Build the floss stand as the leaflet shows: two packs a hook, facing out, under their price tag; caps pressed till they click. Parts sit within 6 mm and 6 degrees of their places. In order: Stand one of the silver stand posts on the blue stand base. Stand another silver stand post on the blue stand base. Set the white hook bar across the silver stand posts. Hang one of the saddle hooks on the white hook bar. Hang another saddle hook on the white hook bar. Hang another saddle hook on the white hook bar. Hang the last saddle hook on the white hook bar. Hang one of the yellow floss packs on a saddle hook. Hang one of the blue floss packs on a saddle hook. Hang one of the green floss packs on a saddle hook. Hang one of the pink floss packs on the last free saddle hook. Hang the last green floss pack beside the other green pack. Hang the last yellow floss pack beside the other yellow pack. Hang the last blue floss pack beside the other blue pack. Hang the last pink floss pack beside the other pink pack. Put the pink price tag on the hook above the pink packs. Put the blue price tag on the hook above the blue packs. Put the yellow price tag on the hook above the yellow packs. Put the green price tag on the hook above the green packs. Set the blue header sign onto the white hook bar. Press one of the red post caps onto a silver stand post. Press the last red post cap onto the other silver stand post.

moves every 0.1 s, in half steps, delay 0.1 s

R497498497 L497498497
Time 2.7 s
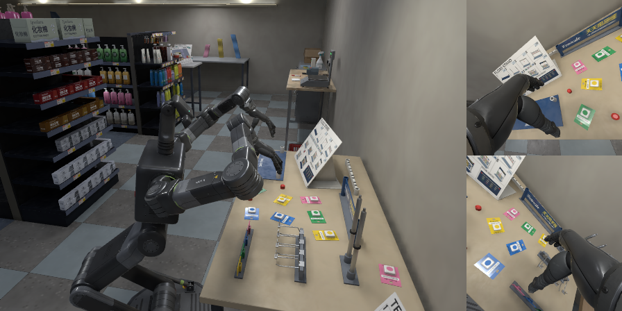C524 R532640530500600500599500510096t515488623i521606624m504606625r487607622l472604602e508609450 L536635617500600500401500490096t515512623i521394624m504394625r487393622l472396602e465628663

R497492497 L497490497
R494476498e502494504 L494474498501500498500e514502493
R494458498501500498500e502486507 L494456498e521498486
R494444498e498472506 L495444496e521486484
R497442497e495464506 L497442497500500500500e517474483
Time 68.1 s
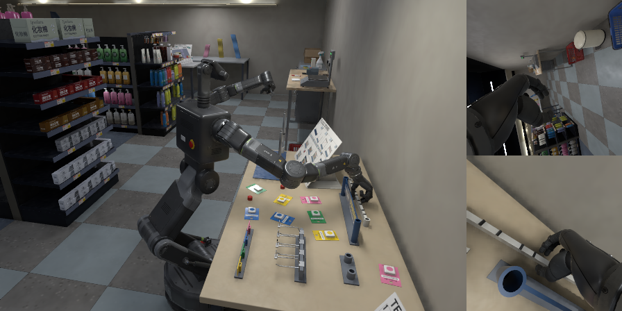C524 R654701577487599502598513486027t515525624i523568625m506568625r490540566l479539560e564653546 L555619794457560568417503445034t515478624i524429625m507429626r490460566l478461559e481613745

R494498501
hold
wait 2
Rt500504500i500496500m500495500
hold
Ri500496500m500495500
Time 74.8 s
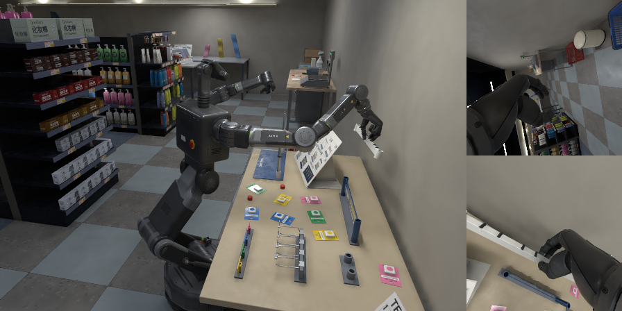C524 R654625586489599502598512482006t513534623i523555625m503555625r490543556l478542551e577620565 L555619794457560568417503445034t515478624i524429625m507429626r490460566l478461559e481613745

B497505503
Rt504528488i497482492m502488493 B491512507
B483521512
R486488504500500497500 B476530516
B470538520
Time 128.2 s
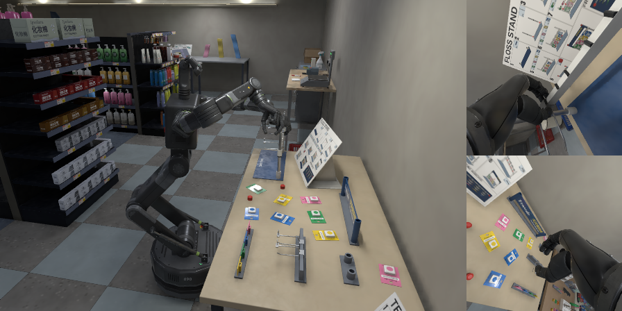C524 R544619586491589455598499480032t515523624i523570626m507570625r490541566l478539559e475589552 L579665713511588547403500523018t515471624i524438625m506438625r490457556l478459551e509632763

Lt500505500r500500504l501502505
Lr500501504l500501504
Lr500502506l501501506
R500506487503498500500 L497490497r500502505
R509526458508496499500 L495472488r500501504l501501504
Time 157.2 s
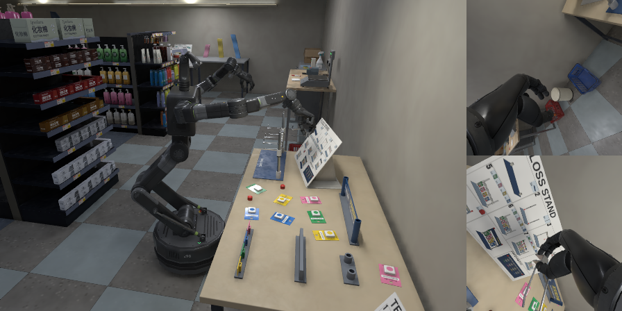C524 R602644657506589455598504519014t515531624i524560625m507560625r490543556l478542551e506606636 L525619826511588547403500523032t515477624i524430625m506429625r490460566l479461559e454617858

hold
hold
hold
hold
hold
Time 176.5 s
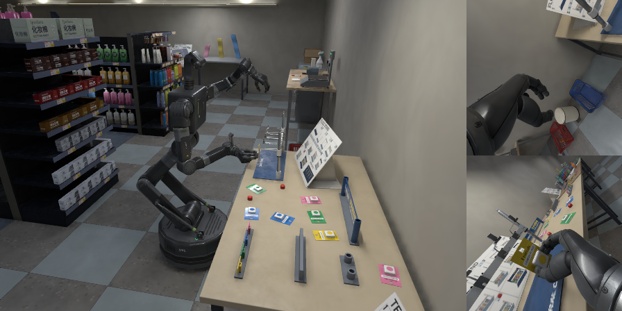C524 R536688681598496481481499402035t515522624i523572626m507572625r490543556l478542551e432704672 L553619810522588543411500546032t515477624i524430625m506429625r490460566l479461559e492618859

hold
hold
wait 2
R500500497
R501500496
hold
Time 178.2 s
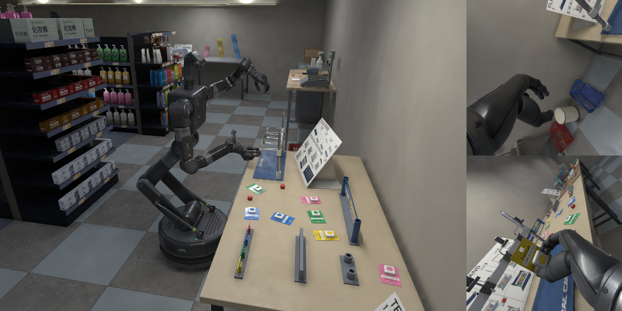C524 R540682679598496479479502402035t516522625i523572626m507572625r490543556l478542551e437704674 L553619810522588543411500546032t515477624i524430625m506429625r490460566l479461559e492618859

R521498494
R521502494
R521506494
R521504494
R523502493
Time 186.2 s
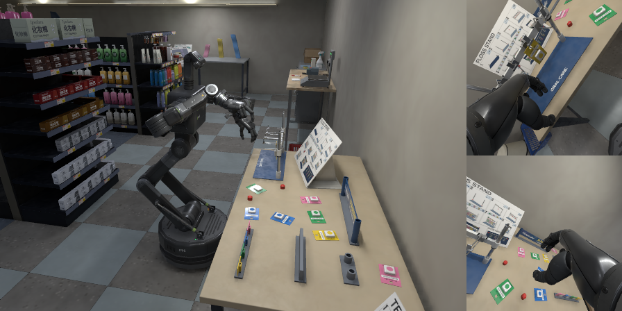C524 R516620622540590485584457467053t515513625i524581626m507581625r490540566l479539559e414617600 L524675710506599510416499555052t515487624i524419625m506419626r490460566l479461559e527640794

R499496507
hold
hold
hold
B500499500
B500496502
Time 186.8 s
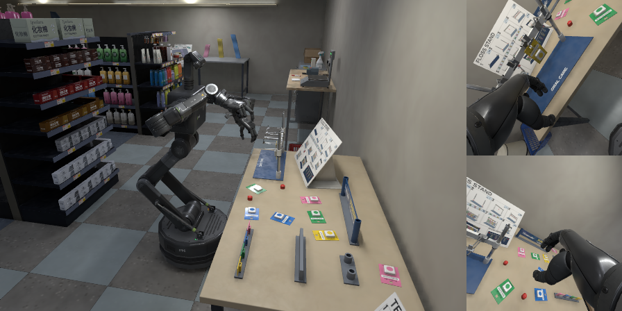C524 R516619623540590485584457467053t515513625i524581626m507581625r490540566l479539559e414616600 L524675711506599510416499555052t515487624i524419625m506419626r490460566l479461559e527640794

B499491504
B498486506
B498481508
B497475510
B497470512
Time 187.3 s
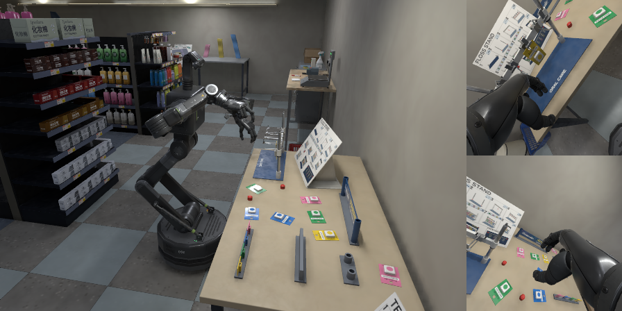C524 R516619619540590485585457468053t515513625i524581626m507581625r490540566l479539559e414617594 L523675707505599510416499554052t515487624i524419625m506419626r490460566l479461559e524640790

B497466514
B496462517
B496458518
B496454520
B495450521
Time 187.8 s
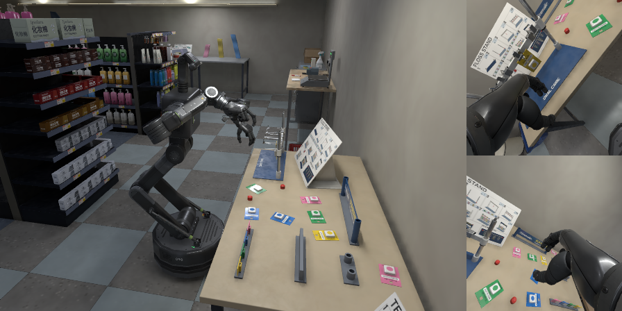C524 R518619606541590488586457473053t515513625i524581626m507581625r490540566l479539559e417617576 L519675694505599510413499549052t515487624i524419625m506419626r490460566l479461559e516640777

B495446523
B495443524
B495442525
B494440525
B494437526
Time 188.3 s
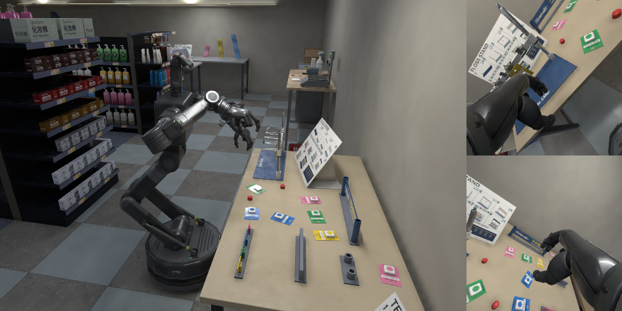C524 R521619586542590491588457480053t515513625i524581626m507581625r490540566l479539559e423617548 L515675674504599510409499541052t515487624i524419625m506419626r490460566l479461559e505640757

B494436527
B495436527
B494435527
B494434528
B494434528
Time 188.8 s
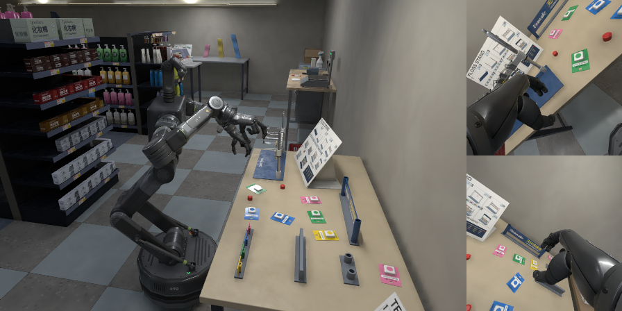C524 R526619563542590495590457489053t515513625i524581626m507581625r490540566l479539559e433616515 L512675650503599511405499532052t515487624i524419625m506419626r490460566l479461559e494640732

B495435527
B495436527
B494438527
B494440526
B495441525
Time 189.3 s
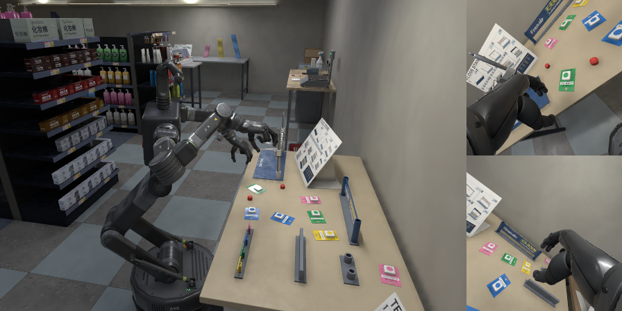C524 R535620540543590500590457498053t515513625i524581626m507581625r490540566l479539559e447616484 L512675626502599511403499522052t515487624i524419625m506419626r490460566l479461559e485640705

B495445523
B495448521
B495451521
B496455520
R499498504 B496459518
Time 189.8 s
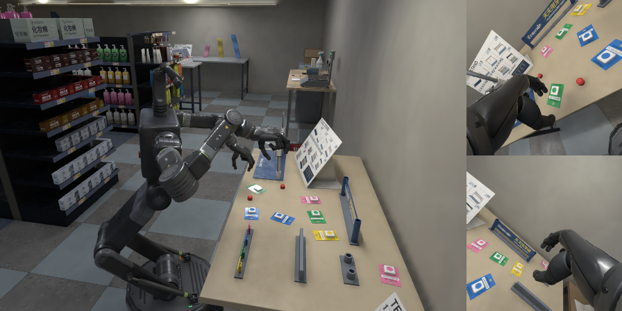C524 R543619522543590503590457506053t515513625i524581626m507581625r490540566l479539559e461616458 L513675605501599511401499514052t515487624i524419625m506419626r490460566l479461559e480640682

B496462516
B497467514
B497471512
B498476509
B498481508
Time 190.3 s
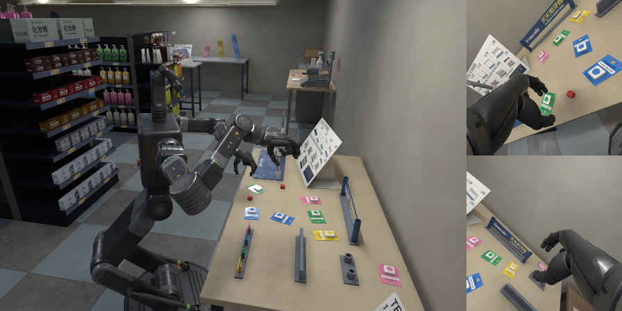C524 R550620510542590506590457511053t515513625i524581626m507581625r490540566l479539559e471616442 L515675592500599511400499508052t515487624i524419625m506419626r490460566l479461559e477640666

B498487506
B499492504
hold
hold
hold
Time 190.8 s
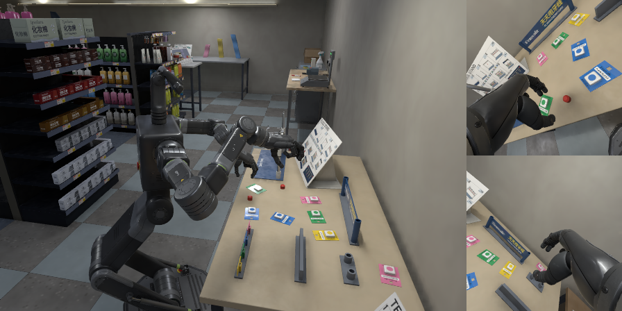C524 R552619507542590507590457513053t515513625i524581626m507581625r490540566l479539559e475616436 L516675587500599511400499506052t515487624i524419625m506419626r490460566l479461559e477640661

hold
hold
L505510475497500500500
L511524449494502501500
L518540421492502501500
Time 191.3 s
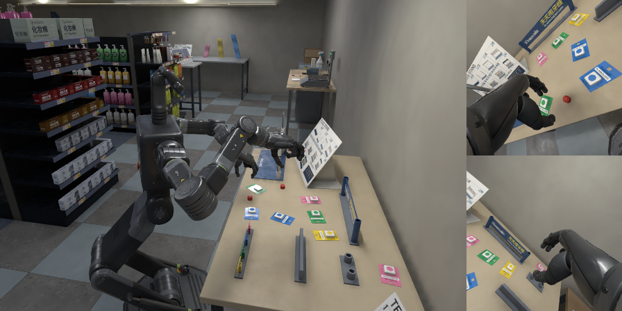C524 R553619507542590506590457513053t515513625i524581626m507581625r490540566l479539559e475616436 L516676586500599511400499506052t515487624i524419625m506419626r490460566l479461559e478641660

L522546407490502500500
L522548404490502500500e523530421
L521544408490504500500e518526427
L517534429491502498500e511520442
L511526449493502499500
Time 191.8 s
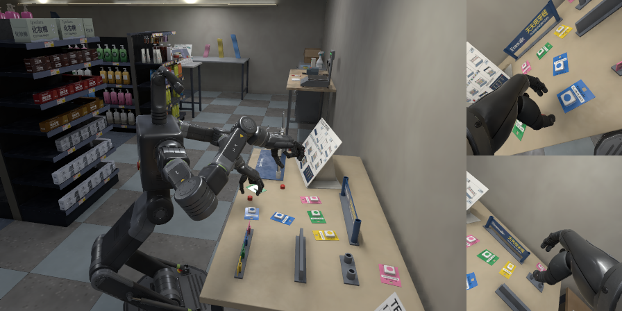C524 R553620507542590506590457512053t515513625i524581626m507581625r490540566l479539559e475616436 L522687563499600503400499509052t515487624i524419625m506419626r490460566l479461559e483648642

L505512475
L501504493498500499500
L499498502
hold
hold
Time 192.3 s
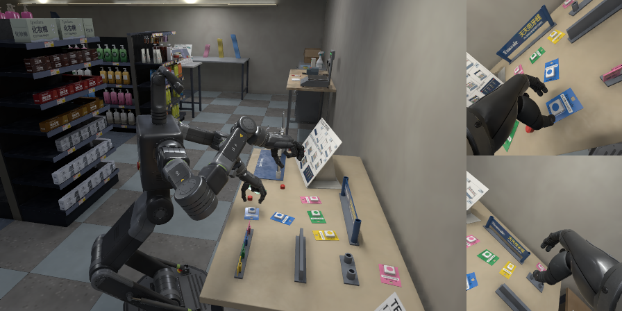C524 R553619507542590506590457513053t515513625i524581626m507581625r490540566l479539559e475616436 L524691556500600500400500509052t515487624i524419625m506419626r490460566l479461559e484651637

L500516503
L499536504498502499500
L499544504
L500538503
L499532502
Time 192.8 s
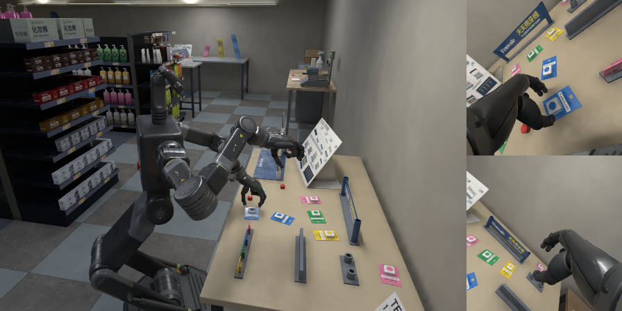C524 R553620507542590506590457513053t515513625i524581626m507581625r490540566l479539559e475616436 L524697556500600500400500510052t515487624i524419625m506419626r490460566l479461559e483654637

L499530502
L497518500
hold
L499498502
hold
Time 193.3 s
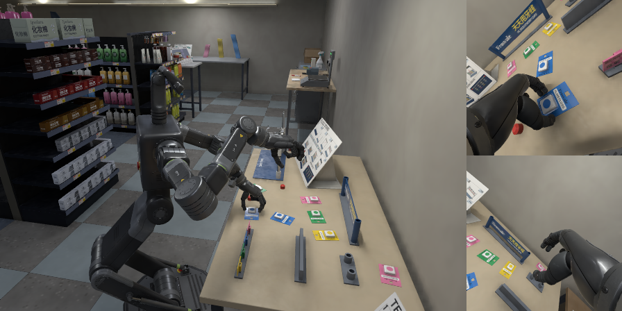C524 R553619507542590506590457513053t515513625i524581626m507581625r490540566l479539559e475616436 L524703556500600500401500510052t515487624i524419625m506419626r490460566l479461559e481657637

hold
Lt500494500i500505500m500505500
hold
Li500505500m500505500
Lt500496500i500505500m500505500
Lt500497500i500505500m500505500
Lt500497500i500505500m500505500
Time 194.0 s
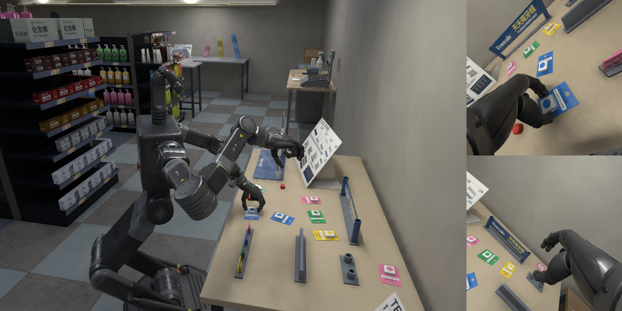C524 R553619507542590506590457513053t515513625i524581626m507581625r490540566l479539559e475616436 L524703556500600500401500510039t515481624i524426625m506426626r490460566l479461559e481657637

Lt500501500i500505500m500501500
Lt500497499i500501499m500502499
Lt500492499i500502500m500503499r500500498l500499499
Lt501486498i499503499m500505498r500500497l501500497
Lt501488498i499504499
Lt501488498i499507499m500507498r500500497l501499497
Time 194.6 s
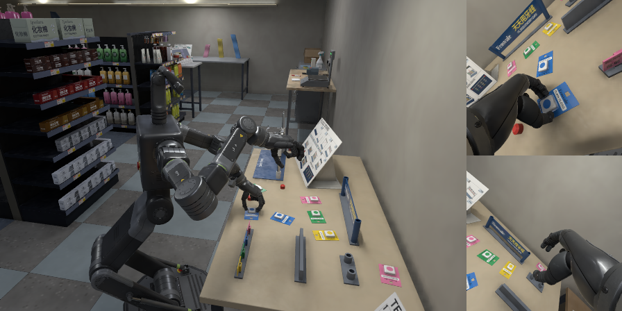C524 R553619507542590506590457513053t515513625i524581626m507581625r490540566l479539559e475616436 L524703556500600500401500510036t515479624i524428626m507428625r490459564l479461558e481657637

Lr500500497l501500497
hold
Lr500500497l500500498
L499494502
L499474502e508482499
